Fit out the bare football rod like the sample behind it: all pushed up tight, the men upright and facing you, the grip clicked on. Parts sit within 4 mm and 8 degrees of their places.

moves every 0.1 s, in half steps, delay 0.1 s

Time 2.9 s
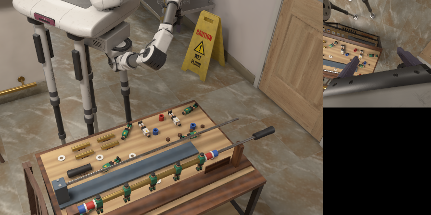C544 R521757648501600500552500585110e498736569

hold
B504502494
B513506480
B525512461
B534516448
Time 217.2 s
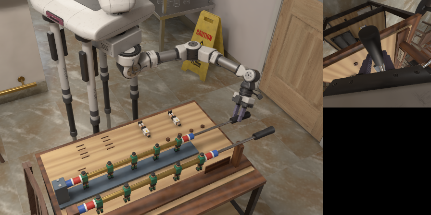C544 R601823562476585454543467416031e550779651

R487500494
R489500494
R485500493
R481500491
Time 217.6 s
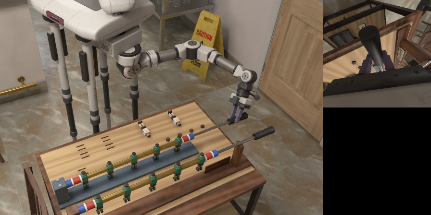C544 R600823561477585453544466417031e549779653

R481500491
hold
R481500491
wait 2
R478500488
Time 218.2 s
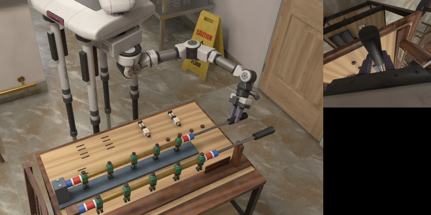C544 R600823561477586453544466417031e549779653

R476500486
R473500483
R471500483
R473500483
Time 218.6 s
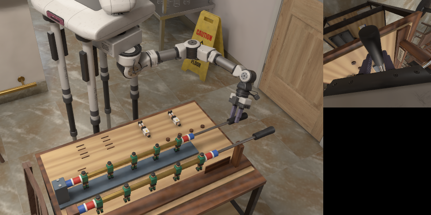C544 R599823561478586454544467417031e549778653

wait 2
R482500489
R489500494
R498500500
R504500503
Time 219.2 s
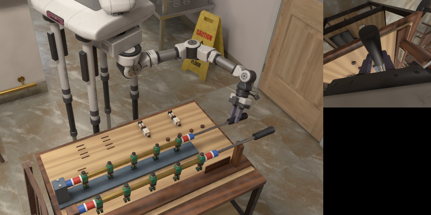C544 R599823561478586454544467416031e549778652

R504500503
hold
hold
R500500500
R498500500498500502519
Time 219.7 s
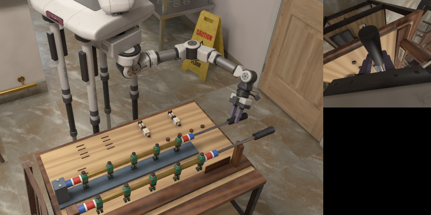C544 R599823561476586454543467416031e550779652

R498500500
hold
hold
hold
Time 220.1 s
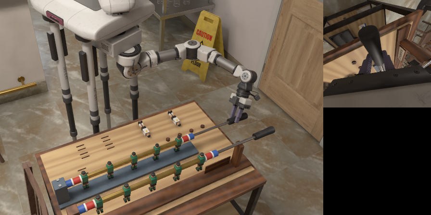C544 R599823561476585454543467416043e550779652

hold
R500496500
R501478508
R500456520
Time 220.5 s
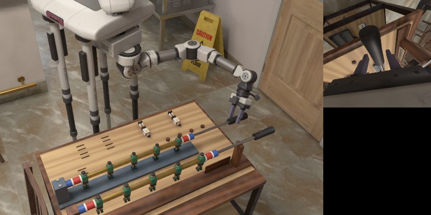C544 R599823561476585453543467416050e549778652

R502432535
R505418543
R509414552
R511420555
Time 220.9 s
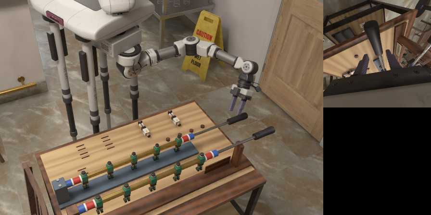C544 R600809568476585453543466416050e547771656

R512436547
R510454534
R507478519
hold
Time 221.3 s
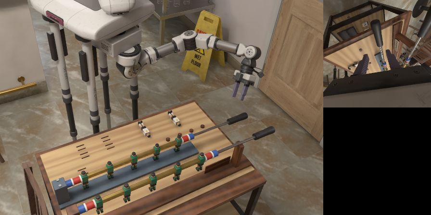C544 R602797577476585453544467416050e545766657

R500500500
hold
hold
hold
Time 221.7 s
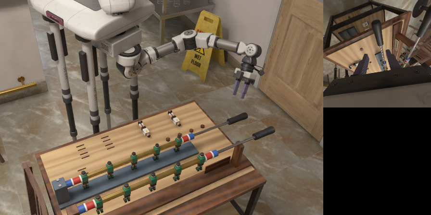C544 R602796577476585453544467416050e546766657

hold
hold
hold
hold
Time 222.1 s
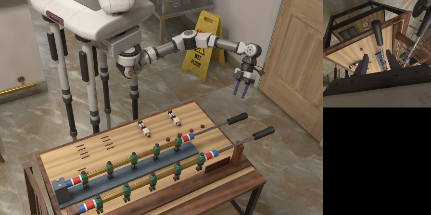C544 R602796577476585453544467416050e546766657

hold
hold
hold
hold
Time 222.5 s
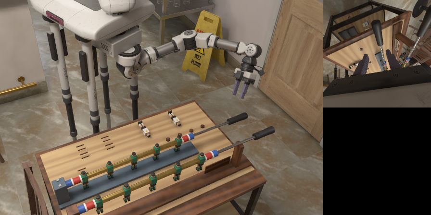C544 R602796577476585453544467416050e546766657

done
